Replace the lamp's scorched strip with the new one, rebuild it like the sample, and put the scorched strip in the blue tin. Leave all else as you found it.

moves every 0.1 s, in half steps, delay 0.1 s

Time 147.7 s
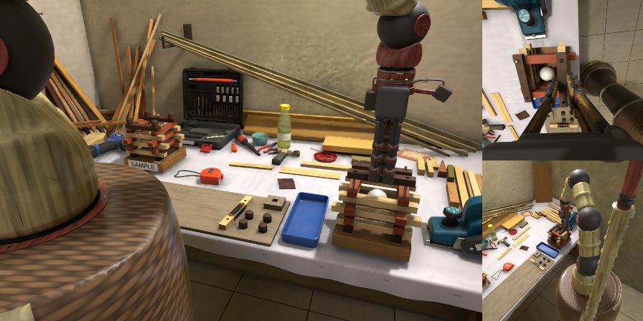C524 R569579408500600500460500408019e501435375

hold
hold
hold
R498504496
R498514498
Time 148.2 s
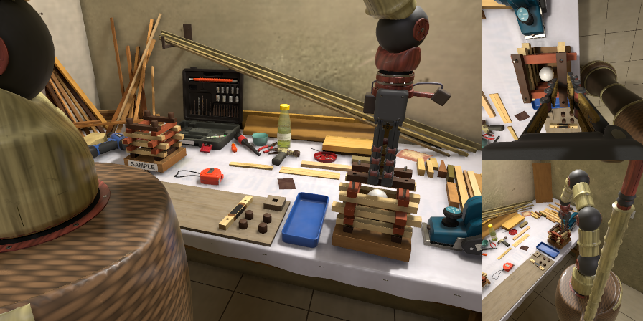C524 R569580408500600500460500408019e501436375

R498518498
R498516498
R498512498
R498508498
hold
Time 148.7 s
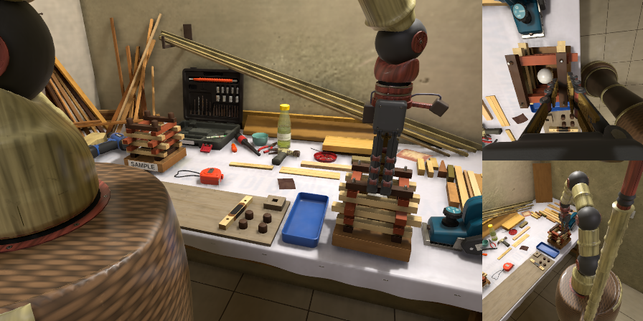C524 R569585408500600500460500408019e503439376

R498498496502502500500
hold
R498498498500500500500
hold
hold
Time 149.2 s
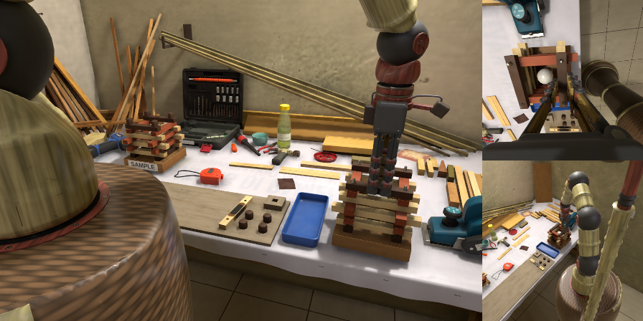C524 R569585408499600500460500409019e504439376

R498498498500500500514
hold
hold
hold
hold
hold
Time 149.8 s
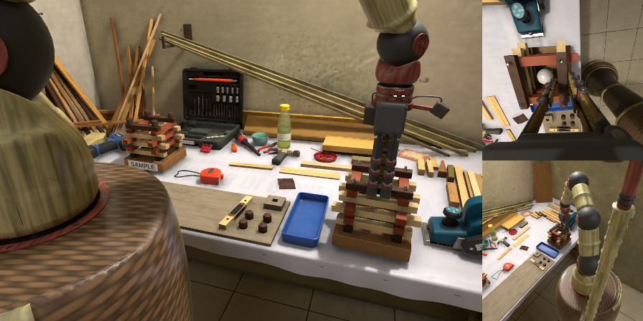C524 R569585408499600500460500409033e504439376

R496494498
R496488498
R498478498
R498460498
R496448498500504498500
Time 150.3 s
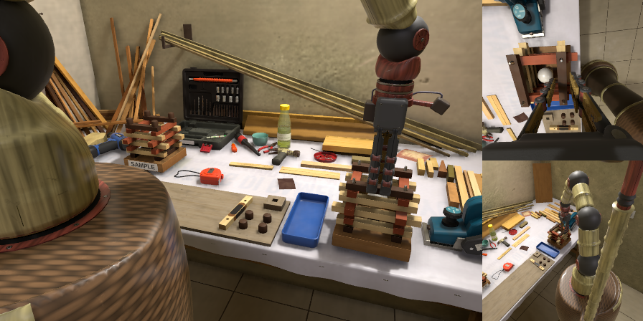C524 R569583408499600500460500409033e503438376

R492450498500512498500
R484462501500522500500
R472478506500532502500
R463490510500536500500
R447496513500538500500
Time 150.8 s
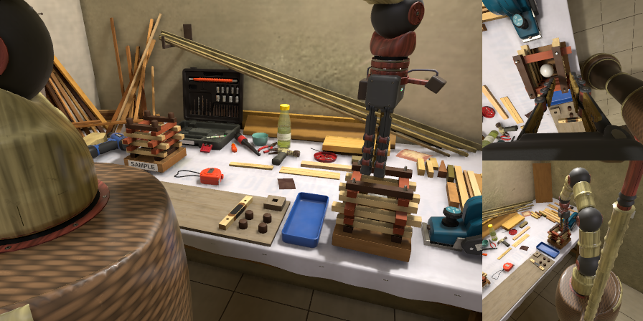C524 R564574409500600500441500420033e496431375

R435496516500538500500
R425496519500538500500
R421498519500536500500
R419500519500536502500
R419506521500538502500
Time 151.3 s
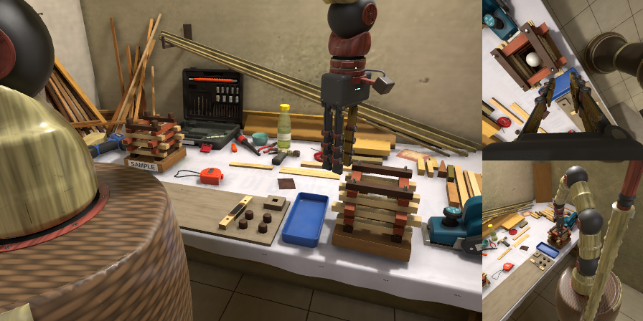C524 R545574415501600500417500445033e486426377

R419520521502538502500
R419536521502538502500
R417552521500538502500
R419558521500538500500
R417564521500538500500
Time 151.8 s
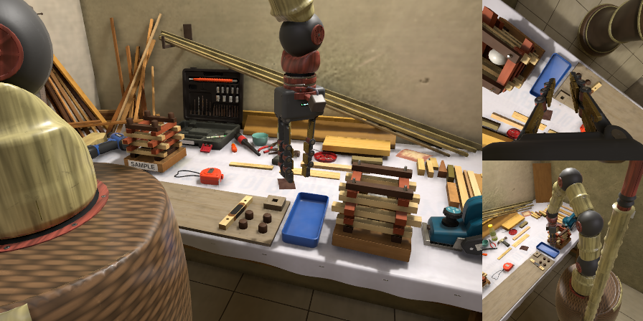C524 R525583420500600499404500474033e481426382

R419562519502536500500
R423562519502536500500
R429562516502538502500
R437562516502538502500
R449558513502538502500
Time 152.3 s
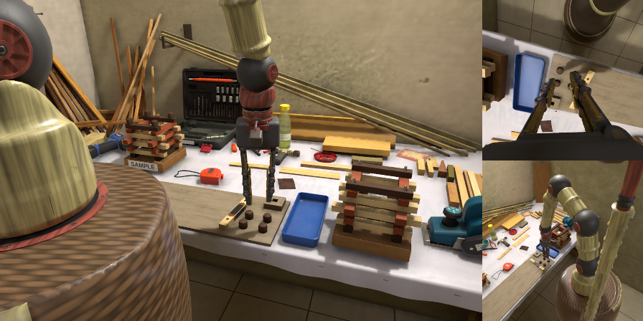C524 R504602427500600499401500512033e477437395

R460544508500534500500
R472530506500528500500
R482514503502520500500
R488506499502514502500
hold
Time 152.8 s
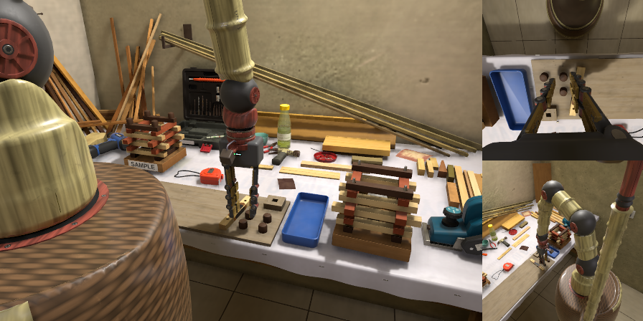C524 R497611428500600499406500534033e476442401

hold
hold
R498512498
R498530498500500498500
R498534496
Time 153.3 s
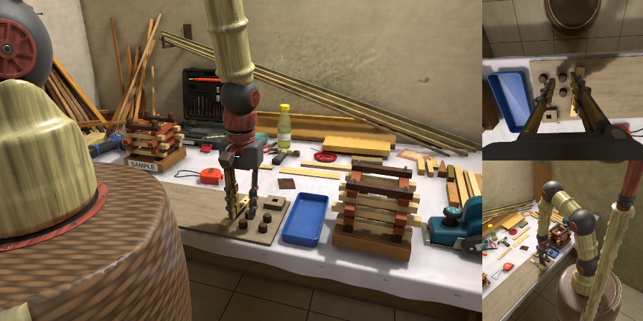C524 R497614428500600500406500535033e478445403

R498526498
R498514498
hold
hold
R498496498502500500467
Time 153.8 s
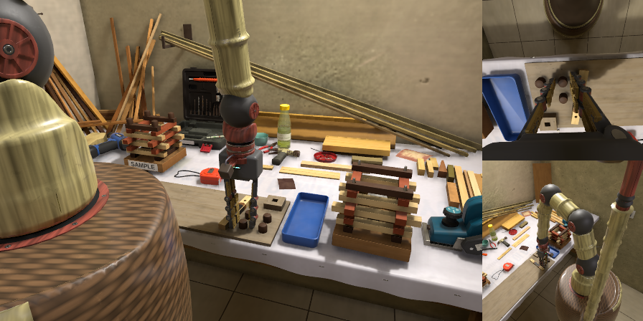C524 R497618428500600500406500535033e479448404

R498496498
hold
hold
hold
hold
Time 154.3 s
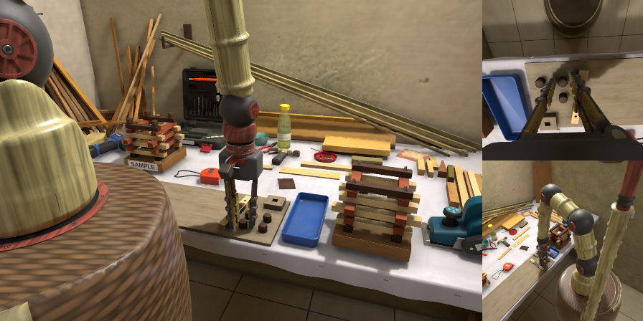C524 R497618428500600500406500535026e479448404

Re505502516
hold
hold
hold
hold
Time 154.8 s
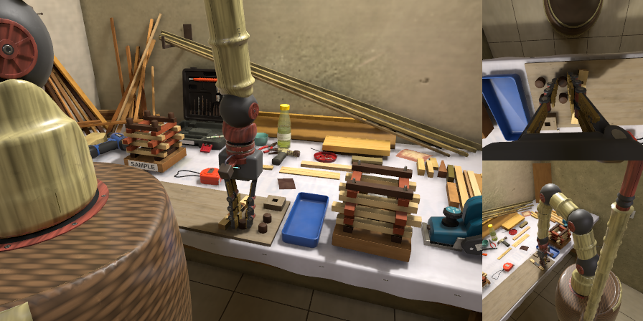C524 R497618428500600500406500535020e479448405

hold
R498486498
R500470498
R504440498
R512416495
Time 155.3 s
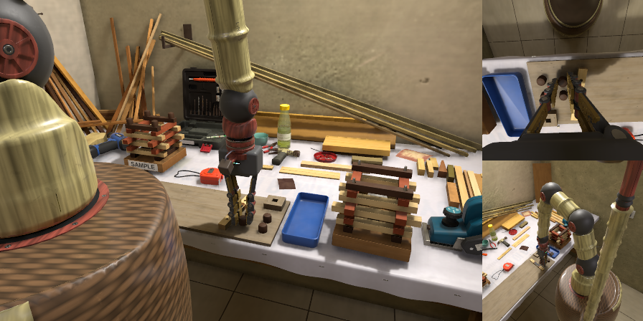C524 R498612428500600501406500535020e477443402

R532402496
R550402497
R568408498498502500500
R578414497
R586418497
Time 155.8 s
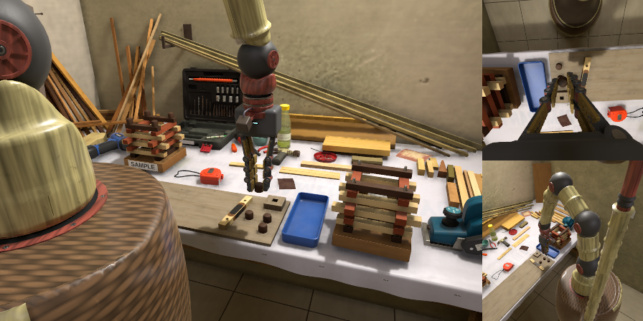C524 R512588428500600501407500536020e476428389

R588422497498502500500
R594434494
R602450494500502498500
R608472495500504498500
R612488495
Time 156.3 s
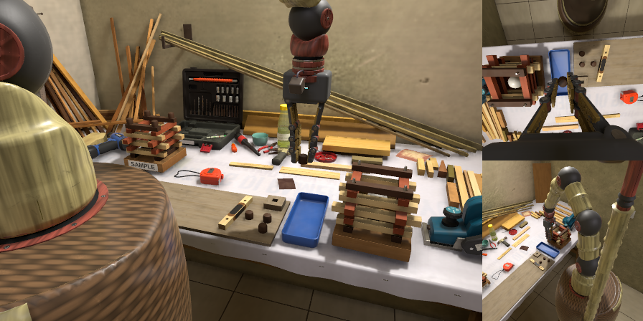C524 R538574427500600500407500538020e484426383

R612496495
R612496495500502498500
R612494495
R608496495500502498500
R604496496
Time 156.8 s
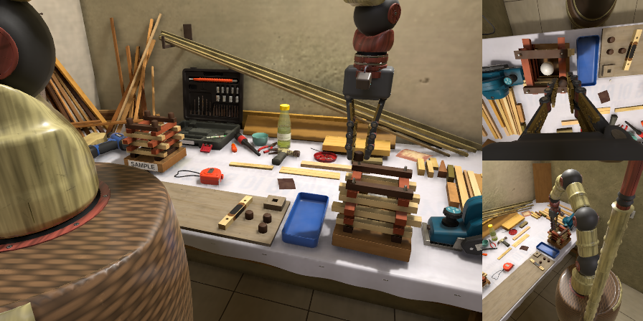C524 R569574426499600500408499539020e500437384

R598500496
R580504495
R560508496
R538506498
R520502497502502498500
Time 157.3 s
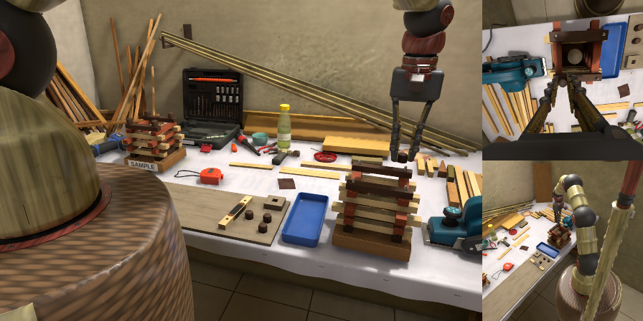C524 R589576426499600500408499539020e511448385

R506498498
hold
hold
hold
R498498498
hold
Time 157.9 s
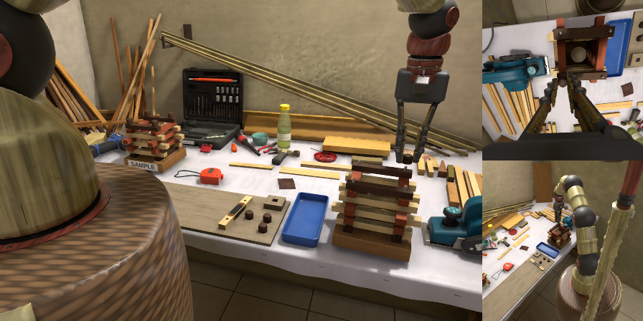C524 R590576426500600500408500540020e512448384

hold
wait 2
R498500498
R498504498
R498506498498500500500
R496506498
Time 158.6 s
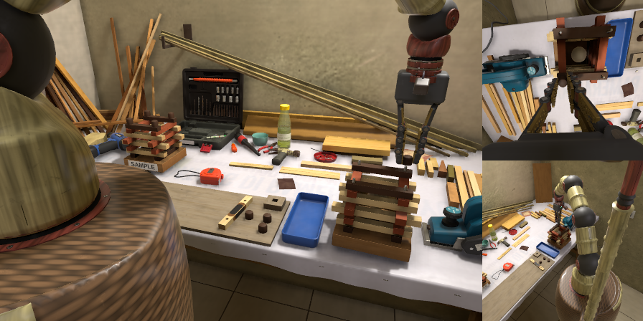C524 R590577426500600500408500540020e512449385

R496506498
R498506496
R498502496
hold
hold
